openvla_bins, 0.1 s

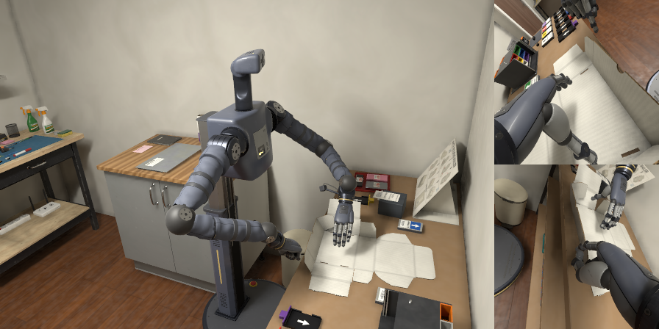R 156 376 1407, 6 91 41, 81 -29 52, 0, tips 33 78 94, 29 110 121, 5 40 64, -10 38 58, -22 38 54. L 389 298 1555, 6 91 41, 35 -41 84, 96, tips 15 28 114, 21 -121 114, 4 -122 115, -12 -123 111, -29 -118 91. Base. Camera 1789, -7 -91 -41

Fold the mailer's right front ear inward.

129 132 131 130 135 132 0 128 128 128 128 128 128 128 128 128 128 128 128 128 128 128 129 136 132 128 128 128 255 128 128 128 128 128 128 128 128 128 128 128 128 128 128 128 128 128 128
